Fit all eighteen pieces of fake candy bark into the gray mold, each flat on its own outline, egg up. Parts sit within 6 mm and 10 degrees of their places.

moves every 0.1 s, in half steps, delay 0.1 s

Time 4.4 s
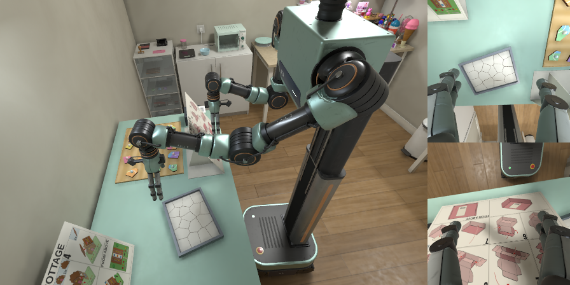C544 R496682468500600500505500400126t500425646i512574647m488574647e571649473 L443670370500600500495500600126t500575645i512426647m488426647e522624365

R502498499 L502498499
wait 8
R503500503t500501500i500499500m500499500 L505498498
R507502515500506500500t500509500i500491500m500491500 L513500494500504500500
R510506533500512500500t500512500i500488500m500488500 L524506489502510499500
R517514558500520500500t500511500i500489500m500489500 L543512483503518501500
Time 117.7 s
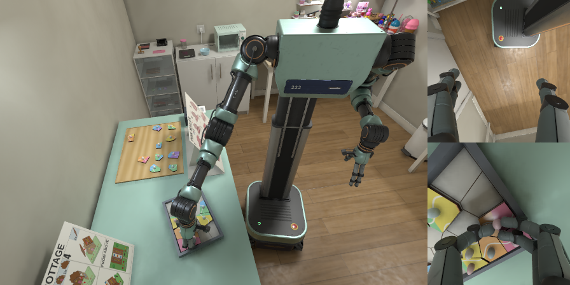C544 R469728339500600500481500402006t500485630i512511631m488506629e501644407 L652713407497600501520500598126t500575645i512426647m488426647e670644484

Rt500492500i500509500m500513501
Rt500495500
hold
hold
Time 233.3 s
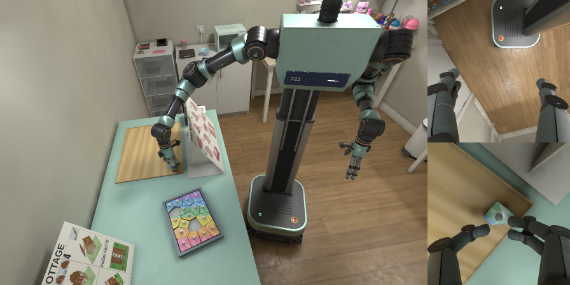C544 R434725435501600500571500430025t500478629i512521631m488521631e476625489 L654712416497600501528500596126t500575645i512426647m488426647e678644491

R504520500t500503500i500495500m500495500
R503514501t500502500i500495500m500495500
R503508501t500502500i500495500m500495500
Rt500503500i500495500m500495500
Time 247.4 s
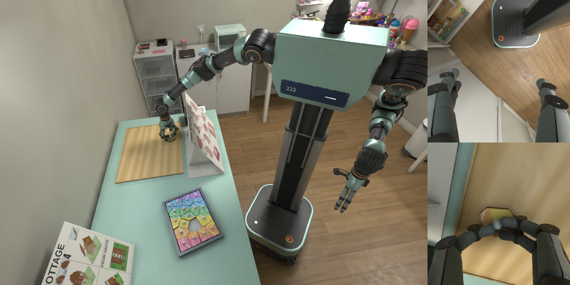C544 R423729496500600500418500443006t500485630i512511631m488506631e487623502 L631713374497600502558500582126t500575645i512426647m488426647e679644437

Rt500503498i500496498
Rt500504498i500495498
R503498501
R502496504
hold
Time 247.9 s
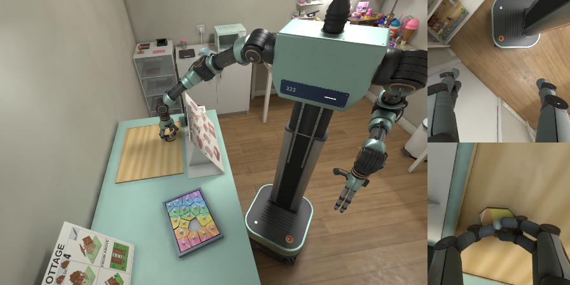C544 R423730497500600500418500443005t500486629i512511631m488506629e487623502 L631712374497600502558500582126t500575645i512426647m488426647e679644437

hold
R502498499
hold
R502492499
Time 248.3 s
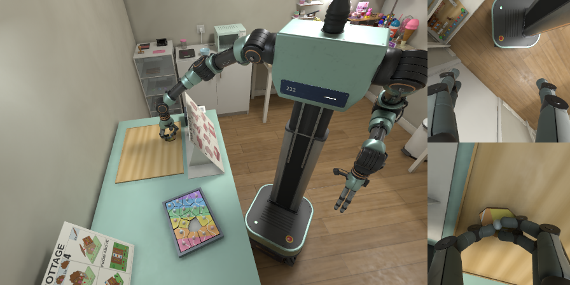C544 R423729497500600500418500443005t500486629i512511631m488506629e487623503 L631712374497600502558500582126t500575645i512426647m488426647e679644437

R502480499
R500464491500504500500
R499450474500510500500
R499450448500518500500
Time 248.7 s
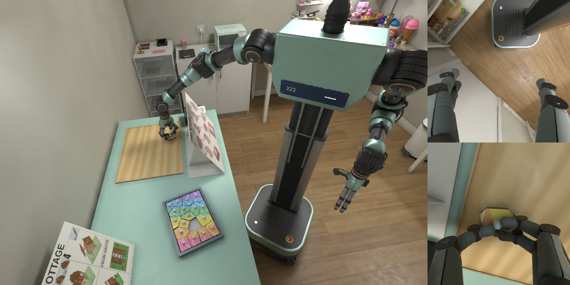C544 R423726497500600500417500444005t500486629i512511631m488506629e486619505 L631712374497600502558500582126t500575645i512426647m488426647e679644437

R497456420500528500500
R495464395500538500500
R493464376500546500500
R495468366500550500500
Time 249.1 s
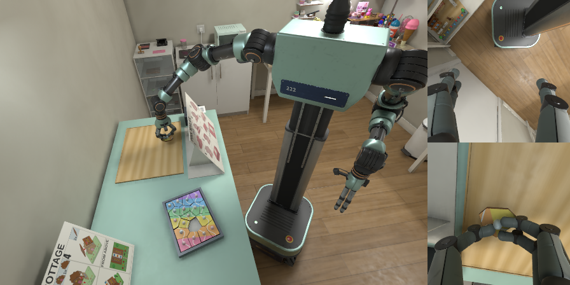C544 R422717482500600500408500460005t500486629i512511631m488506629e482611505 L631713374497600502558500582126t500575645i512426647m488426647e679644437

R494472365500552500500
R495476362498552501500
R498480363498552501500
R502482361500552500500
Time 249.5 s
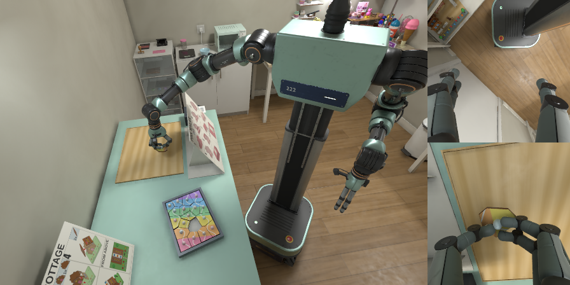C544 R421712455500600500400500495005t500486629i512511631m488506629e482623495 L631712374498600502558500582126t500575645i512426647m488426647e679644437

R503482360500552500500
R505484364501550502500
R510486364501552502500
R519488365500552500500
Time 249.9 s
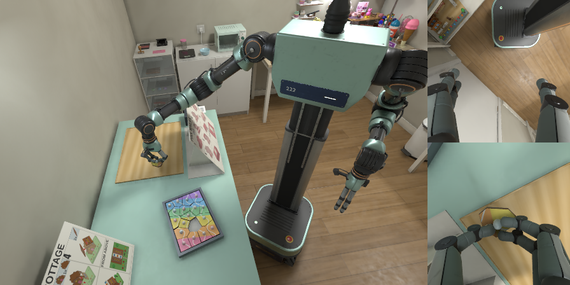C544 R420709430500600500404500527005t500486629i512511631m488506629e483637473 L631713374498600502558500582126t500575645i512426647m488426647e679644437

R524490367500552500500
R533494367501554502500
R542498368501554502500
R554502375500556500500
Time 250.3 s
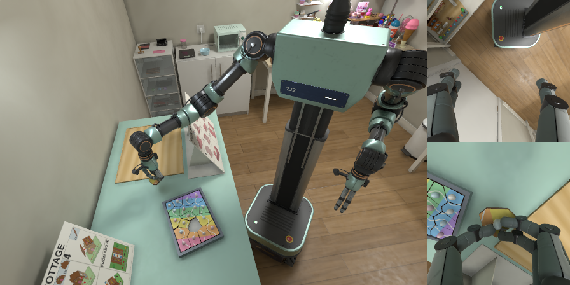C544 R425707398500600500423500564005t500486629i512511631m488506629e486641448 L631713374498600502558500582126t500575645i512426647m488426647e679644437

R564506379498556501500
R575512394499556503500
R589518401501556502500
R602524415500556500500
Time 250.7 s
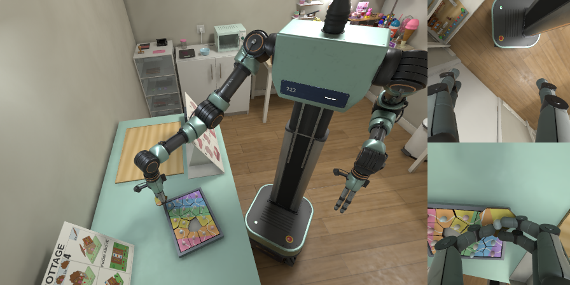C544 R435709376500600500449500586005t500486629i512511631m488506629e493640429 L631713374498600502558500582126t500575645i512426647m488426647e679644437

R613530425498554501500
R613534445500550500500
R603532461500542500500
R584526473500534500500
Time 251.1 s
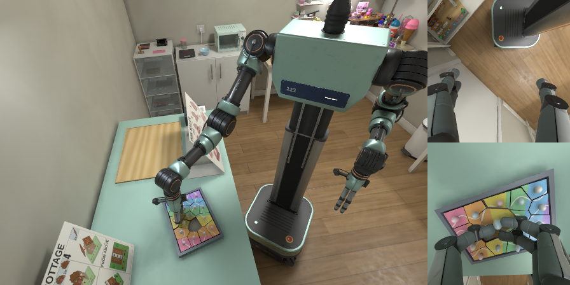C544 R458715357500600500489500599005t500486629i512511631m488506629e506644420 L631713374497600502558500582126t500575645i512426647m488426647e679644437

R560520487500524500500
R532510494498512501500
R515504500499504498500
hold
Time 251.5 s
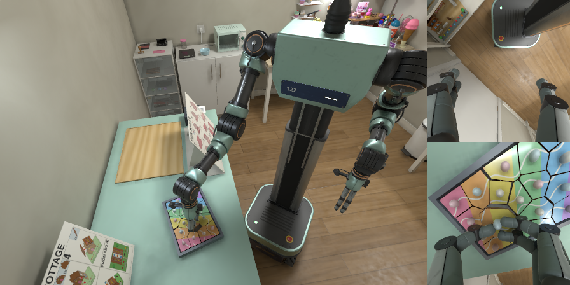C544 R471720353500600500508500600005t500486629i512511631m488506629e514648419 L631713374497600502558500582126t500575645i512426647m488426647e679644437

hold
R499498503500500500500
R501498502
R502500504
R502512504
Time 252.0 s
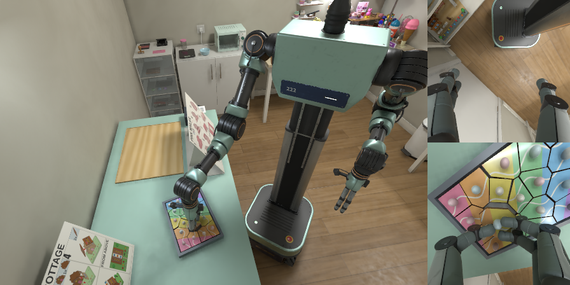C544 R472720353501600500508500600005t500486629i512511631m488506629e514648419 L631713374497600502558500582126t500575645i512426647m488426647e679644437

R500524504
R500526504
R499520503
R501510502
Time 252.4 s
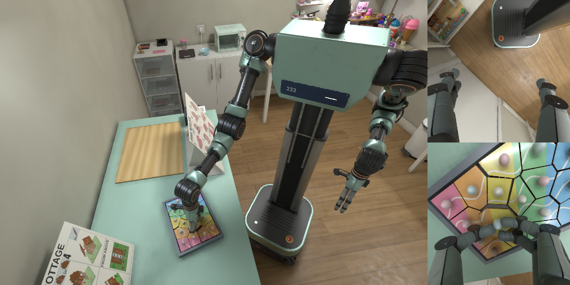C544 R472724354501600500508499600005t500486629i512511631m488506629e514648418 L631713374497600502558500582126t500575645i512426647m488426647e679644437

Rt500503499
hold
hold
R501498502
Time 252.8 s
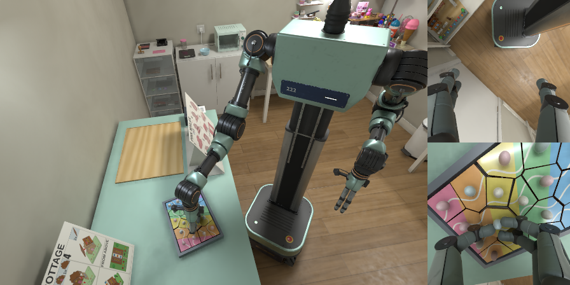C544 R472726354501600500508500600005t500486629i512510631m488506629e514647418 L631713374497600502558500582126t500575645i512426647m488426647e679644437

hold
R499500503
hold
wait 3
R502502499
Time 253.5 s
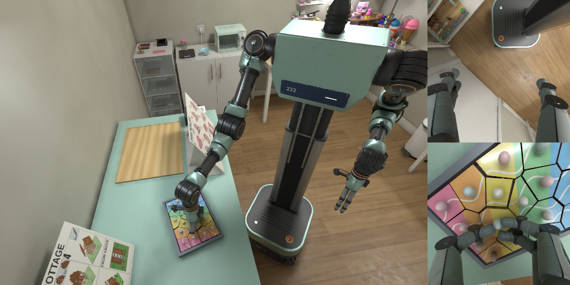C544 R472726354501600500508500600005t500486630i512511631m488506629e513647418 L631713374497600502558500582126t500575645i512426647m488426647e679644437

R502506499500498500500
R503508501
R501506502
R501504502
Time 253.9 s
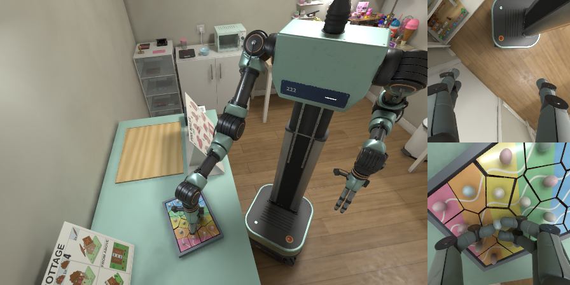C544 R472727354501600501507499600005t500486630i512511631m488506629e513647417 L631713374497600502558500582126t500575645i512426647m488426647e679644437

R500502500
hold
R501500502
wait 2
Rt500502499i500496498
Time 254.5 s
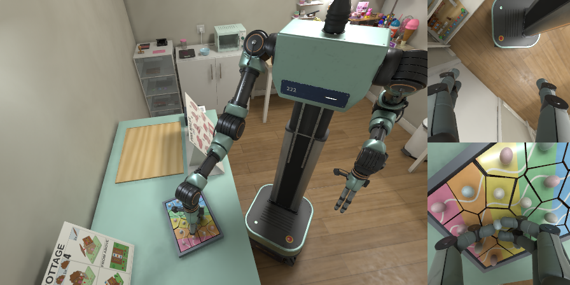C544 R472728354501600500507500600005t500486629i512511631m488506629e513646417 L631713374497600502558500582126t500575645i512426647m488426647e679644437

Rt500501500i500498499
Rt500499500i500501500m500501500
R501496502t500498500i500502500m500502500
R501480502t500496500i500504500m500504500
R504458498499500503500t500495500i500505500m500505500
R520420482t500489500i500512500m500515501
R543390463t500483502i500519500m500520502
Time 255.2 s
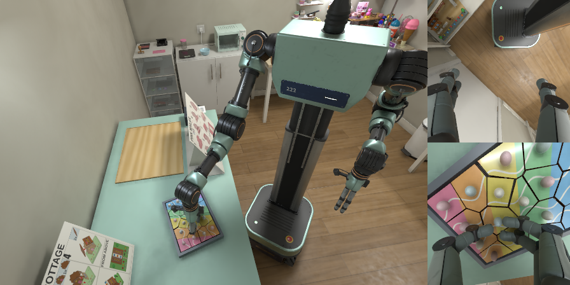C544 R472726353501600500507500600010t500484630i512513631m488508629e514648418 L631713374497600502558500582126t500575645i512426647m488426647e679644437

R551384453i500517501m500521503
R548402456
R530442474
Ri500501500
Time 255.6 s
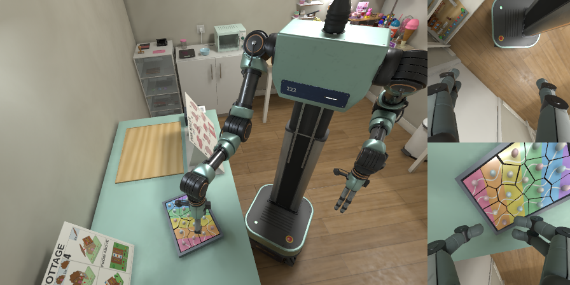C544 R481703345499600500507500600047t500467631i512532632m488530632e520647414 L631713374497600502558500582126t500575645i512426647m488426647e679644437

hold
hold
hold
Rt500500499
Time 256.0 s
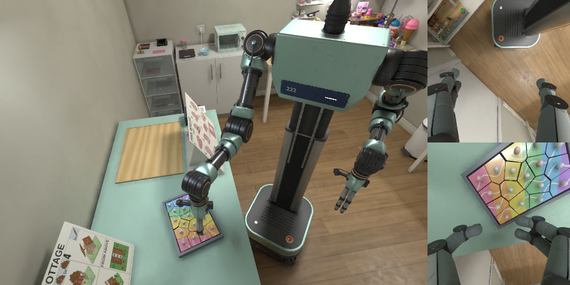C544 R482701344499600500507500600050t500466631i512533632m488532632e521647413 L631713374497600502558500582126t500575645i512426647m488426647e679644437

hold
hold
R501498502
hold
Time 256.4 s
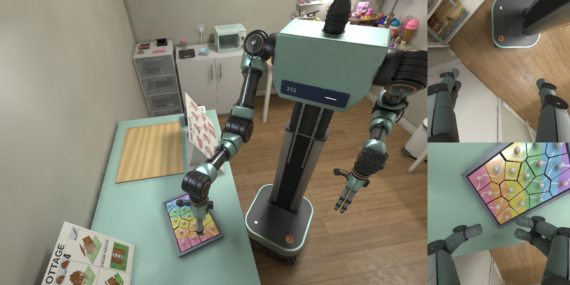C544 R482701344499600500507500600050t500466631i512533632m488533632e521647413 L631713374497600502558500582126t500575645i512426647m488426647e679644437

hold
hold
hold
hold
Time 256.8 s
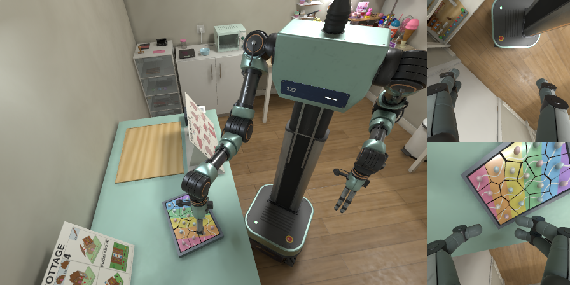C544 R482701344499600500507500600050t500466631i512533632m488533632e521647413 L631713374497600502558500582126t500575645i512426647m488426647e679644437

hold
hold
hold
hold
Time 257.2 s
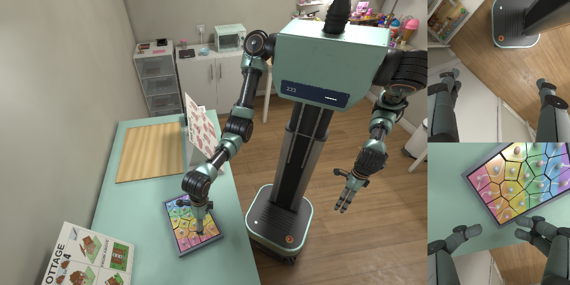C544 R482701344499600500507500600050t500466631i512533632m488533632e521647413 L631713374497600502558500582126t500575645i512426647m488426647e679644437

done
